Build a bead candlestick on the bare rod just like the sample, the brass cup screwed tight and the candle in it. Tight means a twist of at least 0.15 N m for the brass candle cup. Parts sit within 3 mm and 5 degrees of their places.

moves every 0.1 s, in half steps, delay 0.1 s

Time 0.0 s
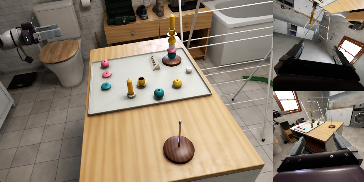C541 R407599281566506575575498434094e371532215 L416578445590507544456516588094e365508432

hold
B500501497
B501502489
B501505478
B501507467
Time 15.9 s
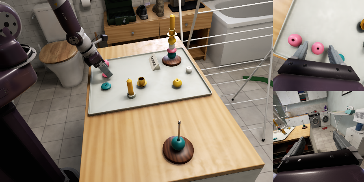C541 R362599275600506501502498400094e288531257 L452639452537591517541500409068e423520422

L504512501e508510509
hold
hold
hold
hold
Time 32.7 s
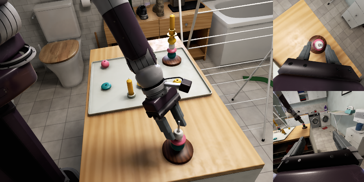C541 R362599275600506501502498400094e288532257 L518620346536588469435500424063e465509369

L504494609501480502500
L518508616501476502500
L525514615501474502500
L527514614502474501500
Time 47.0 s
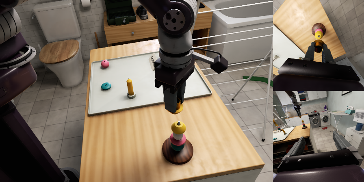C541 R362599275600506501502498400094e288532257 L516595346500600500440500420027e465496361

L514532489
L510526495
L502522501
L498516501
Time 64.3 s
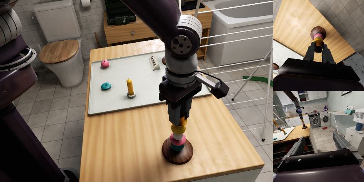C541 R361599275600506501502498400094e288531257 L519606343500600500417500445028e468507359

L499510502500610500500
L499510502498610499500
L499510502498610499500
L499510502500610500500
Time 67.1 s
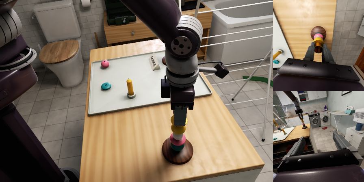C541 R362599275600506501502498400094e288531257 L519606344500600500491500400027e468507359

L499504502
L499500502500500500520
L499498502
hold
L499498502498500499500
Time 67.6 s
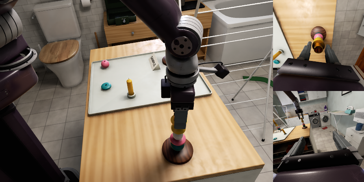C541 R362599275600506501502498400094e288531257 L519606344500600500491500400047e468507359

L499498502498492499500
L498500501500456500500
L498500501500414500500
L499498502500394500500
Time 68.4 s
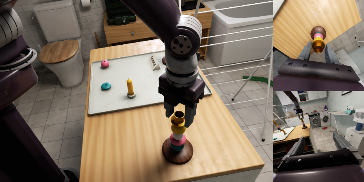C541 R362599275600506501502498400094e288531257 L519606344500600499581499442047e468507360

L499500502502390501500
L499500502500392500500
L498498501499392502500
L498498501499390502500
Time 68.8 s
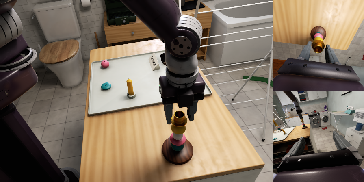C541 R362599275600506501502498400094e288531257 L519606344500600500598500520047e468507360

L499498502500390500500
L499500502502392501500
L499498502499392502500
L499498502500390500500
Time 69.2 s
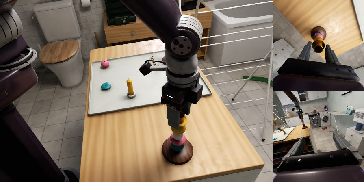C541 R362599275600506501502498400094e288531257 L519606344500600500553500585047e468507360

L499498502500390500500
L498500501500392500500
L498500501500392500500
L498498501499392502500
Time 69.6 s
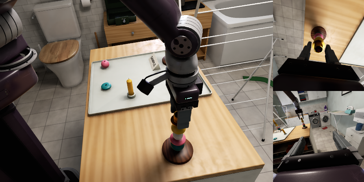C541 R362599275600506501502498400094e288531257 L519606344500600500474500597047e468507360

L499498502499392502500
L499498502500390500500
L499500502500390500500
L499498502500392500500
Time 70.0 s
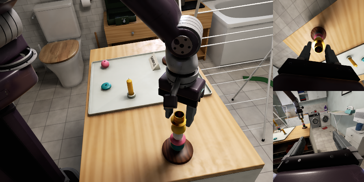C541 R362599275600506501502498400094e288531257 L519606343500600499412500547047e468507360

L499498502500392500500
L499498502500390500500
L498500501500392500500
L499498502502392501500
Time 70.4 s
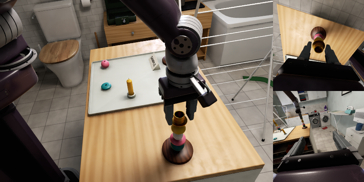C541 R362599275600506501502498400094e288531257 L519606344500600499405500468047e468507360

L499498502502396501500
L499498502500422500500
L498498501498452499500
L498498501500478500500
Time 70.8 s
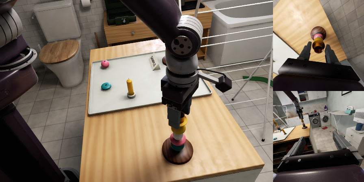C541 R362599275600506501502498400094e288531257 L519606343500600499445499417047e468507360

L499500502500494500500
L499500502
L499498502500500500460
L499498502500500500460
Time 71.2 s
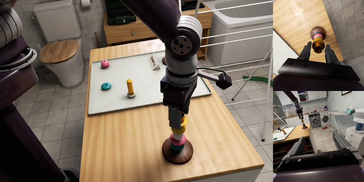C541 R362599275600506501502498400094e288531257 L519606343500600499450499413045e468507360

L499498502500500500471
Le504488499
L499500502500502500500
L498504501500514500500
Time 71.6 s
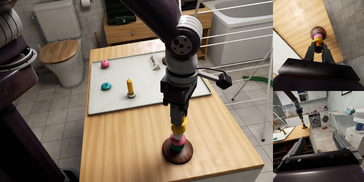C541 R362599275600506501502498400094e288531257 L519606343500600500450500413027e468507360

L498510501500534500500
L498510501500566500500
L498510501500594500500
L498510501500606500500
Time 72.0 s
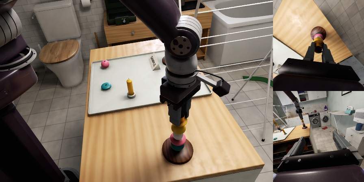C541 R362599275600506501502498400094e288531257 L519606343500600500423500436027e468507359

L498510501500610500500
L498510501500610500500
L499510502500610500500
L499510502500610500500
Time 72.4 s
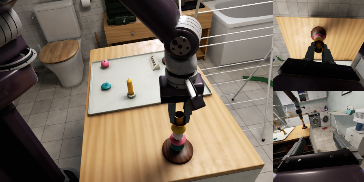C541 R362599275600506501502498400094e288531257 L519606343501600500401501512027e468507359

L499510502500610500500
L499510502500610500500
L499510502500610500500
L499510502500610500500
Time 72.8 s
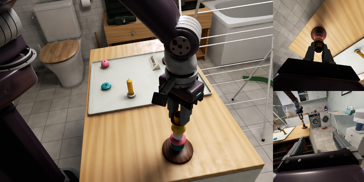C541 R362599275600506501502498400094e288531257 L519606344501600500441501580027e468507359

L499510502500610500500
L499510502500610500500
L499510502500610500500
L499510502500610500500
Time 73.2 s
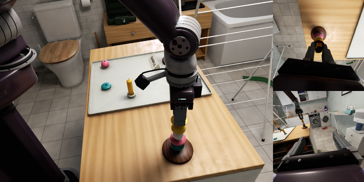C541 R362599275600506501502498400094e288531257 L519606344501600500518500598027e468507360

L499510502500610500500
L499508502500610500500
L499508502500610500500
L500508500500610500500
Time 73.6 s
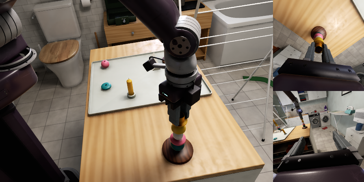C541 R362599275600506501502498400094e288531257 L519606344501600499584500555027e468507360

L498508501502610501500
L498508501500610500500
L498508501500610500500
L498508501500610500500
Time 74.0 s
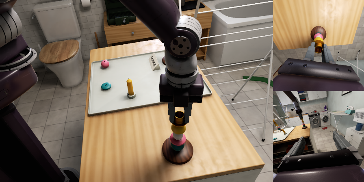C541 R362599275600506501502498400094e288531257 L519606344500600499597500477027e468507360

L498508501500612500500
L498508501500612500500
L498508501501610498500
L498508501501610498500
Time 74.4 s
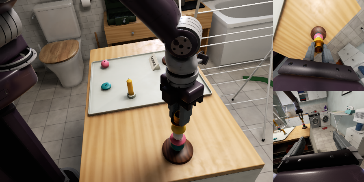C541 R362599275600506501502498400094e288531257 L519607344500600500549500413027e468508360

L498508501500602500500
L498508501499564502500
L498508501500524500500
hold
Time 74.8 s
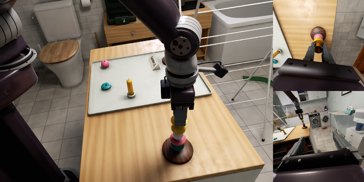C541 R362599275600506501502498400094e288531257 L519607344501600500493500400027e468507360

hold
L498502501
L498498501499500502520
hold
hold
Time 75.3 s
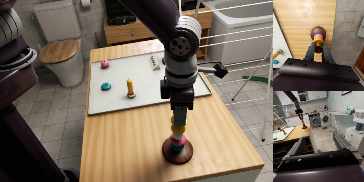C541 R362599275600506501502498400094e288531257 L519607344501600500492500400027e467507360

hold
hold
hold
L499498502500494500500
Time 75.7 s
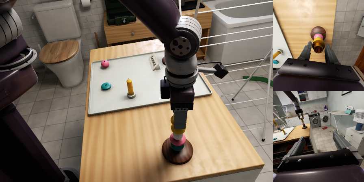C541 R362599275600506501502498400094e288531257 L519606343500600500492500400047e467507360

L499498502500456500500
L499498502500414500500
L499498502500394500500
L499498502500392500500
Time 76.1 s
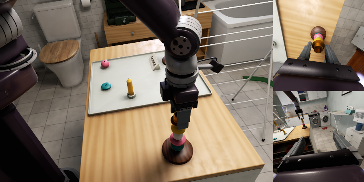C541 R362599275600506501502498400094e288531257 L519606343500600500525500403047e467507360

L499500502500392500500
L499500502500390500500
L498498501499392502500
L498498501499392502500
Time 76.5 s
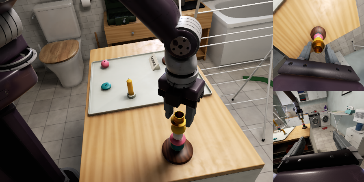C541 R362599275600506501502498400094e288531257 L519606344501600500587499451047e467507360

L499498502500392500500
L499500502500392500500
L499498502500392500500
L499498502500390500500
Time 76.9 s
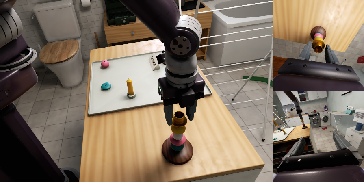C541 R362599275600506501502498400094e288531257 L519606343501600500595500530047e467507360

L499498502499390502500
L498500501499392502500
L499500502500392500500
L499498502500392500500
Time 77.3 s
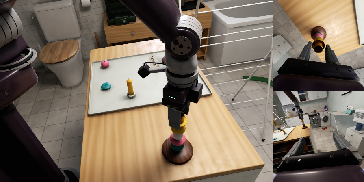C541 R362599275600506501502498400094e288531257 L519606344500600500543500590047e467507360

L499498502500392500500
L499498502500392500500
L498500501500392500500
L498498501498390499500
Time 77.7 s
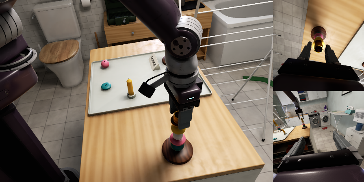C541 R362599275600506501502498400094e288531257 L519606343500600500464500593047e467507359

L499498502498390499500
L499498502499392502500
L499500502499392502500
L499500502500392500500
